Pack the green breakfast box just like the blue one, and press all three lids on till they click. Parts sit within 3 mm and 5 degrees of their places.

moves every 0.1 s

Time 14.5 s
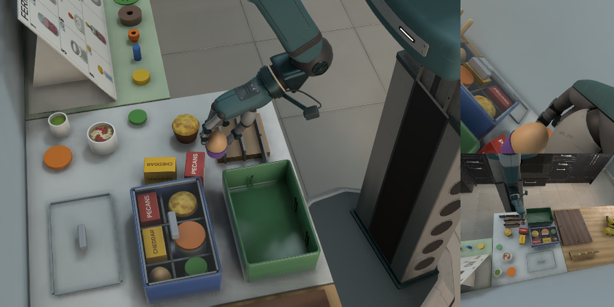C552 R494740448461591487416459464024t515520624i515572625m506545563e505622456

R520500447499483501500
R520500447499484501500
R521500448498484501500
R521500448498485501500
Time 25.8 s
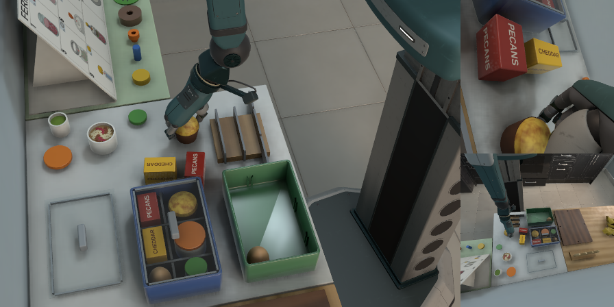C552 R476760477496594534418517445033t516514624i516580625m506544569e501617478

hold
R500497500i500495500
R500494500
R500494500
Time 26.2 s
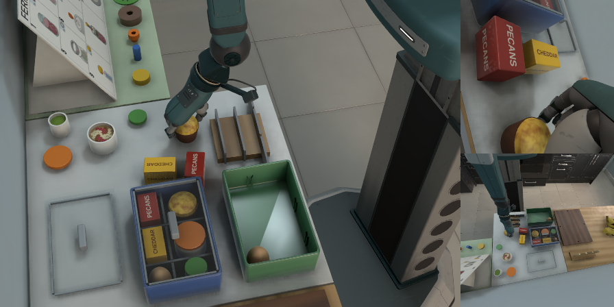C552 R476759477496594534418517445032t516515624i515580626m506543567e501616478

R500496500
hold
hold
hold
R500497500e500498500
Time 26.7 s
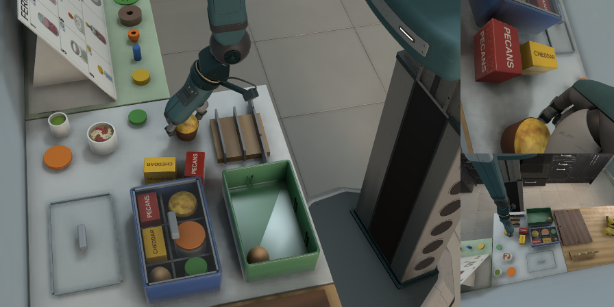C552 R476758477496594534418517445031t516515624i515579626m506543567e501615478

R500491500e500491500
R500483500t499505499i501495499e500483500
R500477500e500478500
R500476500e500477500
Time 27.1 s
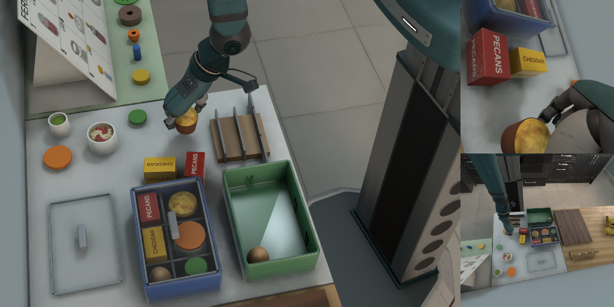C552 R476751477496594534418517445030t515516624i516579625m506543567e502608478

R500479500e500480500
R500486500e499486500
hold
hold
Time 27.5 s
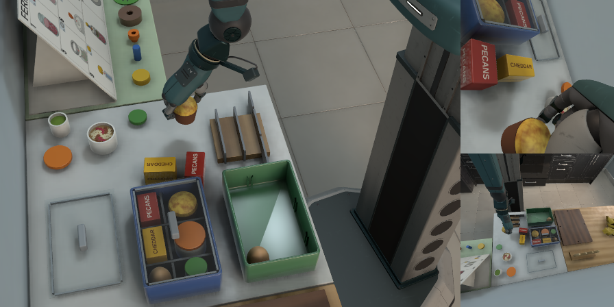C552 R476745477496594534418517445030t515516624i516578625m506543567e501602478

hold
hold
hold
R508489493500498500500
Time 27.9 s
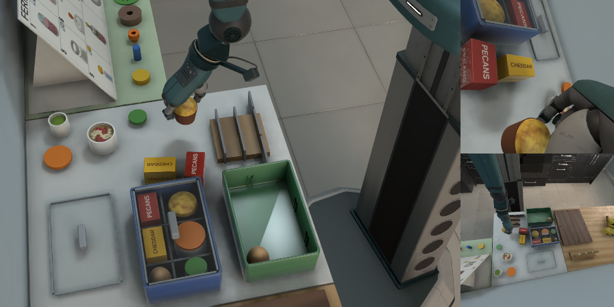C552 R476745476496594534418517445030t515516624i516578625m506543567e501602478

R518481484500495500500
R529486474500492499500
R537495467500489499500
R540500464500487499500
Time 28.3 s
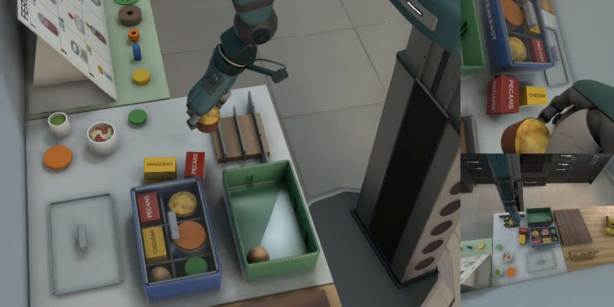C552 R489740464492594533427517434030t515516624i516578625m506543567e505596469

R541501462500486499500t501504500i499496500
R541500462500485499500
R541500462500484499500
R542500461500483499500
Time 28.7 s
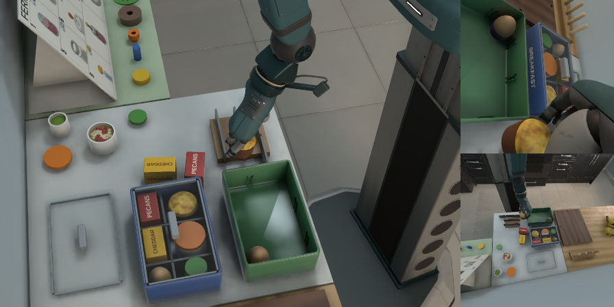C552 R507740448485594531445518419029t515517624i515578625m506543567e511597452

R541500462500483498500
R534503468500485499500
R525505477500489499500
R514504487500494499500
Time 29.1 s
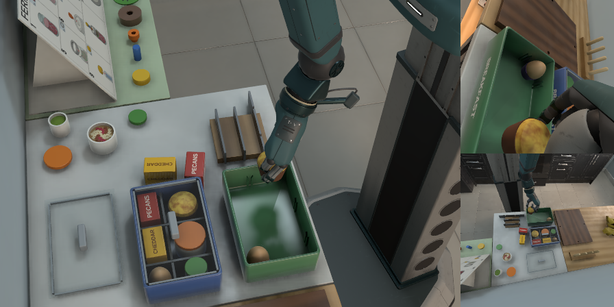C552 R519741437481594529462520410029t515517624i515578625m506543567e520599436

hold
R502500498
hold
hold
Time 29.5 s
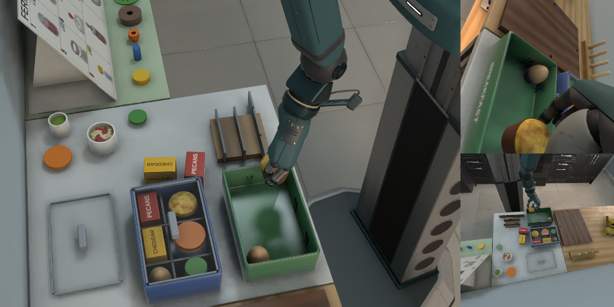C552 R520741436481594528463520409029t515517624i515578625m506543567e521600435

hold
R500503499502496500500
R500506499505492500500
R500508499506491499500
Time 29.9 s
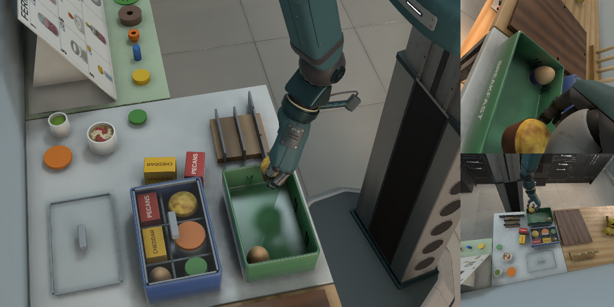C552 R520743436479593531470524408029t515517624i515578625m506543567e521600434

R500509499505492499500
R501513500503495500500
R501517500
R500519499
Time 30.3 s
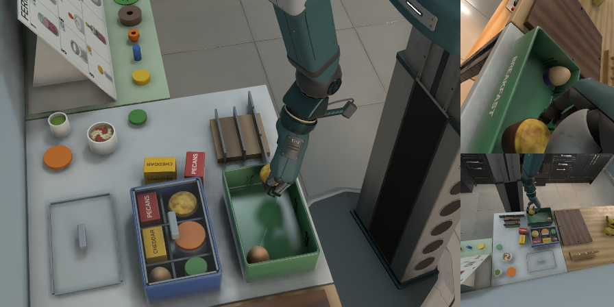C552 R520750436477591533475528407029t515517624i515578625m506543567e520605432

R500519499t499503500i501495500
R501518500
R501516500
R500512500
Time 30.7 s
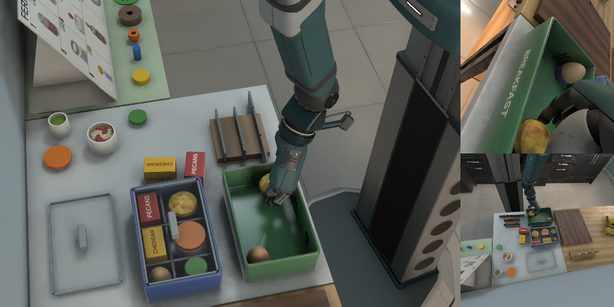C552 R520757436477591533475528407030t514516624i515577626m506543567e519614431

R500508500
R500504500
hold
Rt500506499i500496499
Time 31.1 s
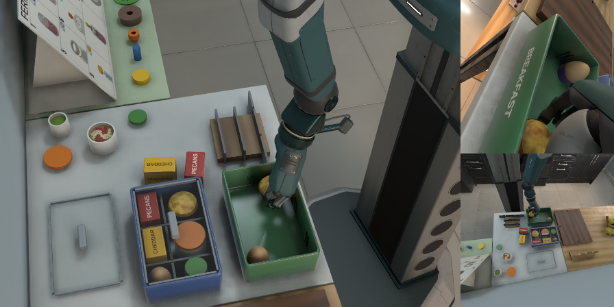C552 R520759436477591533475528407029t514516624i515577626m506543567e519616431

hold
Rt500505500i500497500
Rt500501500i500499500
Rt500498500i500501500
Rt500496500i500503500
Rt500494500i500505500
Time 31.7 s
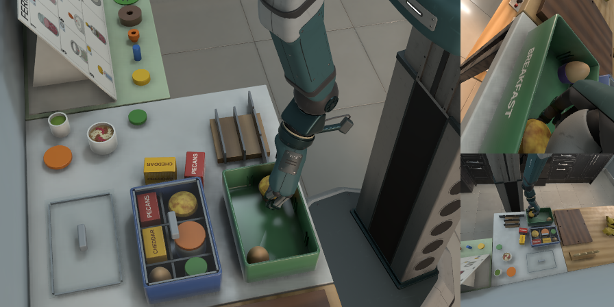C552 R520759436477591533475528407032t514514624i515579625m506543567e519616431

Ri500505500m500500503
Rt501494500m500500505
Rt501494500m500500505
Rt501493500m500500504
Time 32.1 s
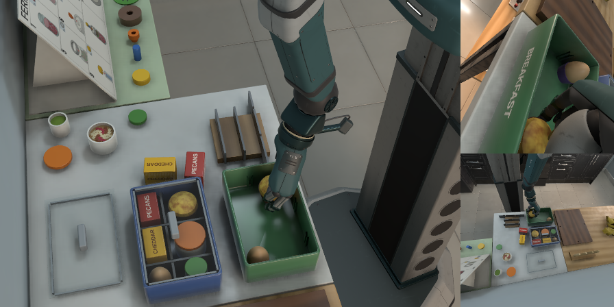C552 R520759435477591533475528407035t515513624i515583625m506543572e519616431

hold
Rt500492500
Rt500493500
Rt500493500
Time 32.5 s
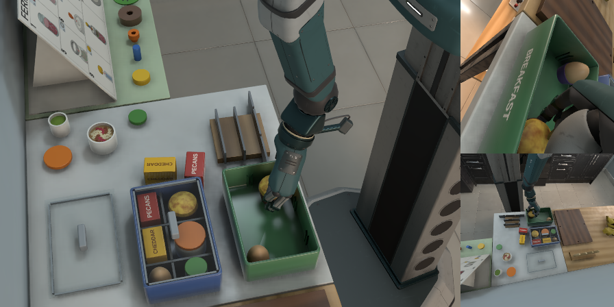C552 R520759436477591533475528407038t516510624i515583625m506543574e519616431

R501495501
R501489501
R500482500
R500477500t498495500
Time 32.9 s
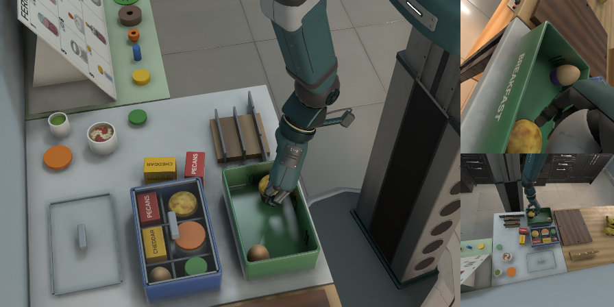C552 R520753436477591533475528407040t517508624i515584625m506543574e519612431

R500477501
R500480501t498499500
R500488500t499504500
Rt500505500
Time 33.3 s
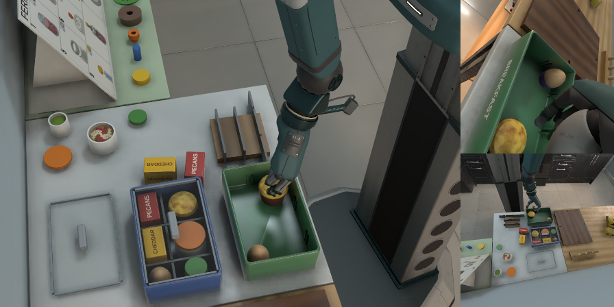C552 R520746436477591533475528407041t514507624i515584625m506543574e521603433

hold
hold
R500504500501502497500
R500509499502505494500
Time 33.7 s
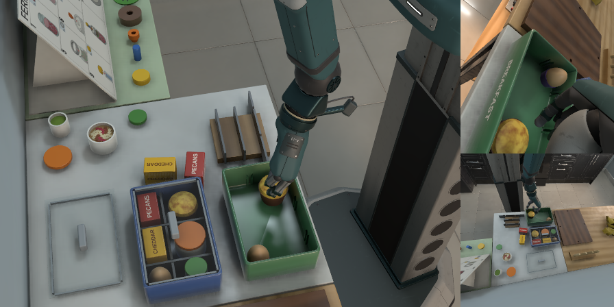C552 R520747436481592535474529408039t515510624i515584625m506543574e521603433

R499511498503506493500t500501500
R499511498503506493500
R500511499503506494500
R500511499503506494500
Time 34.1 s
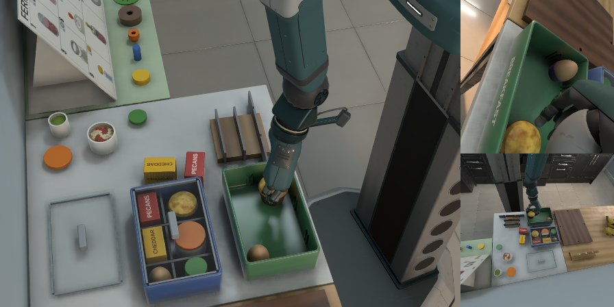C552 R520753435493591540469536412038t515510624i515584625m506543574e520606433

R500511498503506494500
R500511498503506494500
R500508500502505496500
R500504502501503498500
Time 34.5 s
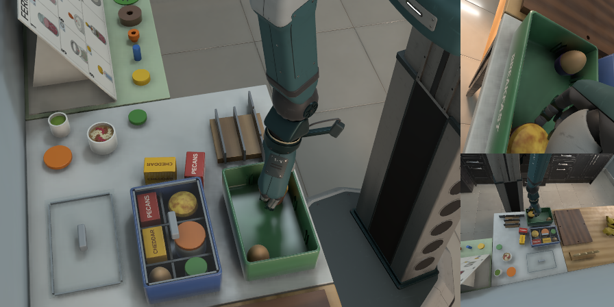C552 R521757435503590543465542416038t515510624i515584625m506543574e519609432

R501502504500502499500
R501499504
R501488502
R500478500
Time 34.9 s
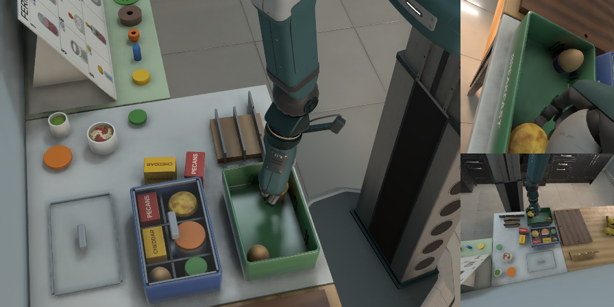C552 R521753436504590543464542417038t515510624i515584625m506543574e519607433

R500472499
R500472500
R500483500
hold
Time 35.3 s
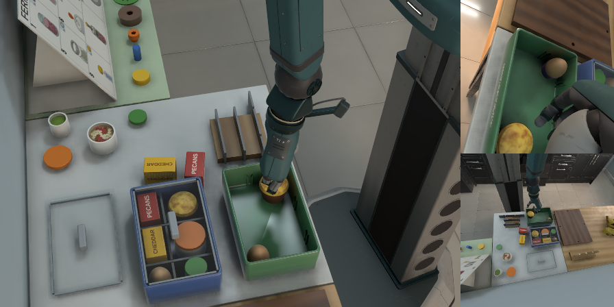C552 R521744436504590543464542416038t515510624i515584625m506543574e522596435

R499500500
hold
R500499501
R500496501
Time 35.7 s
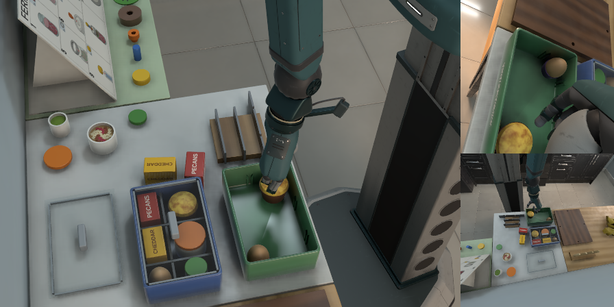C552 R521744436504590543464542417038t515510624i515584625m506543574e522596435

R500493500
hold
R500498500
hold
hold
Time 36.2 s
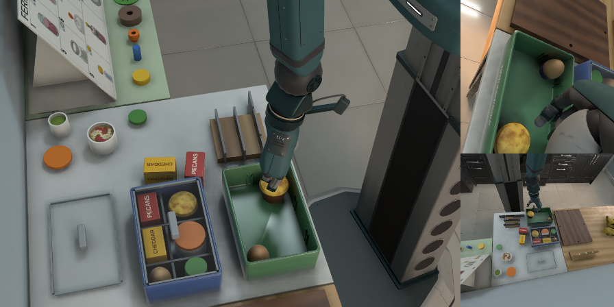C552 R521742436504590543464542417038t515510624i515584625m506543574e522594436

Rt501500500
Rt515507501i501510499m500500506
Rt543530494i503528494m498510531
Rt553553477i507545483m497553551
Rt537569460i508542479m498597529
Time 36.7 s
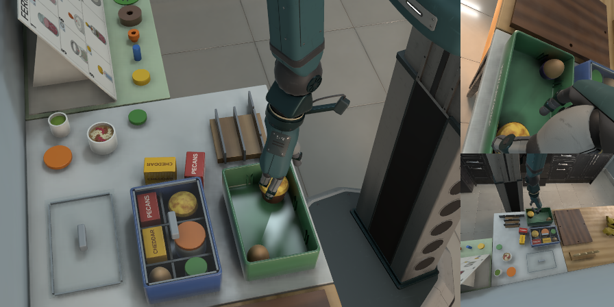C552 R521742436504590543464542417032t557536619i518612619m504555609e522594436

Rt502567455i509530479m500597494
Rt485544470
Rt483522485i503505495m501511492
Rt491505499i501497503m500491507
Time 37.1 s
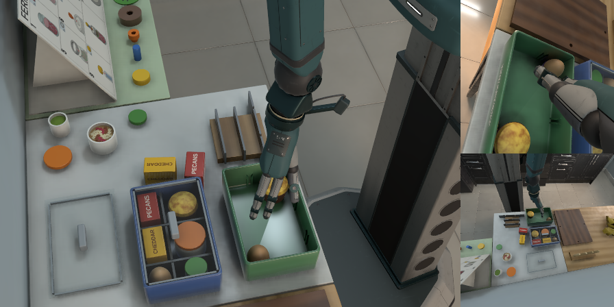C552 R521742436504590543464542417028t560602575i526641599m504649606e522594436

Rt495493509i502489511m500450521
Rt490485517i502476518m501407497
Rt482479517i502479515m501409455
Rt479485509i501481511m501445442
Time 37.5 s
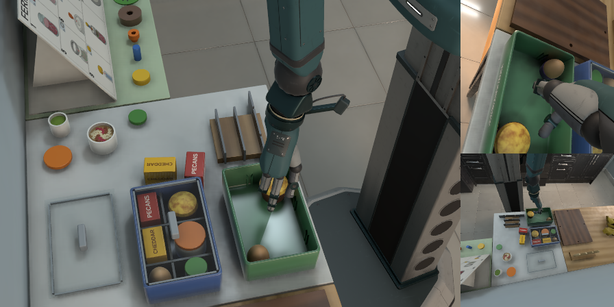C552 R521742436504590543464542417000t548589590i529620616m505553607e522594436

Rt484492503i500491504
Rt494495501i500494503
Rt499496502i500498501m500500493
R500501502m500501495
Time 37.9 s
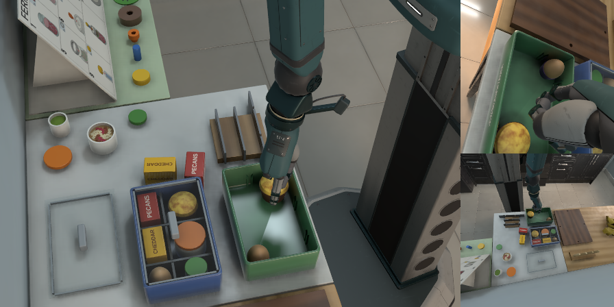C552 R521742436504590543464542417000t533580594i529610621m506539567e522594436

R504502511497501504500t500498501
R508503521493502509500
R511505528491503513500
R512507532490504514500
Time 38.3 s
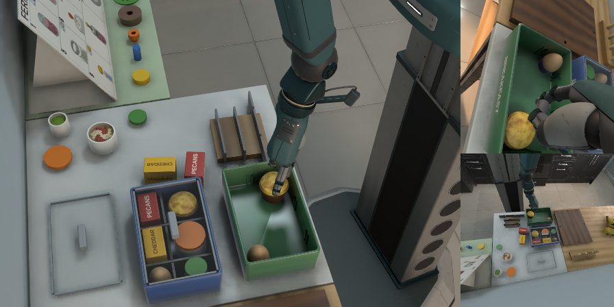C552 R524744443495593536458530415000t533578595i529610621m506540564e518600438

R512507533491505515500
R512507533492505516500
R512508531493505515500
R510509526494505513500
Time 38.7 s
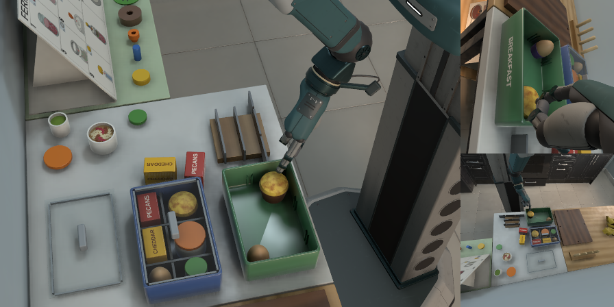C552 R529747456476594525447509416000t533578595i529610621m506540564e509621443

R506513515497503508500
R502516506
R500514501
R500510500
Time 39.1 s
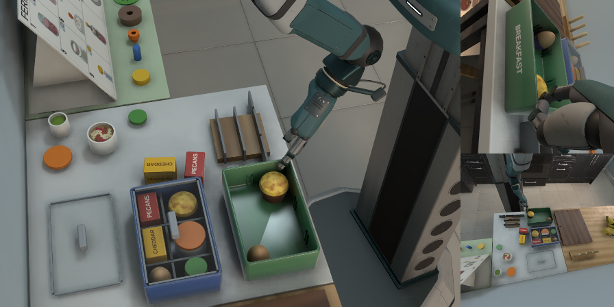C552 R530752460470593523444503417000t533578595i529610621m506540564e508634446

R499505499
R499501498
R499500498500499500500
R499499498
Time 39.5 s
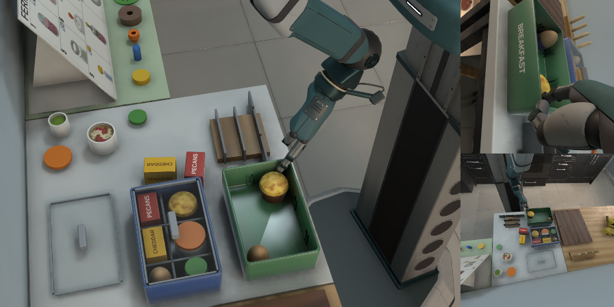C552 R529754460470593523445503417000t533578595i529610621m506540564e508635446

R499494499
R500488500
R500481500
R500478500
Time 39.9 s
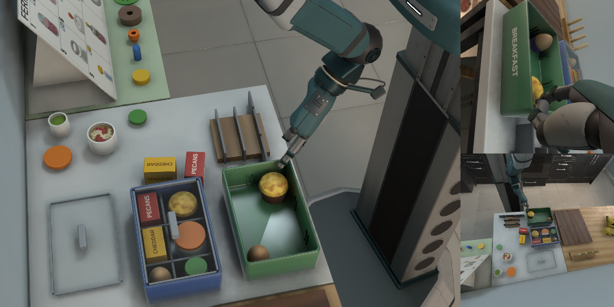C552 R529749459470593523445503417000t533578595i529610621m506540564e508630445

R500485500
hold
hold
hold
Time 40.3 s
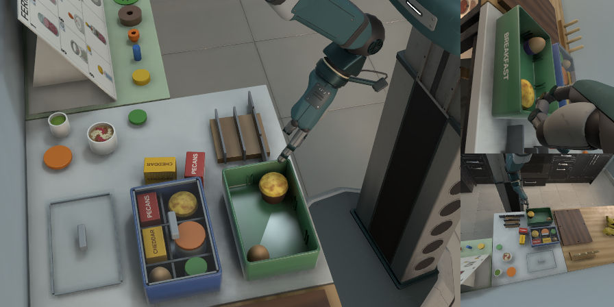C552 R529745459470593523445503417000t533578595i529610621m506540564e508626445

Rt506490509i492485504m500498504
Rt508481516i493485504
Rt508481515i496485503m500498504
Rt508484510i501484502
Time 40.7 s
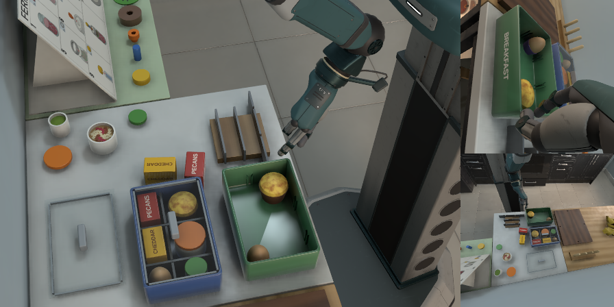C552 R529745459470593523445503417000t541560610i523593626m506538568e508626445

Rt506491505i501484501
Ri500484500
Rt502498501i499485499
Ri499487499
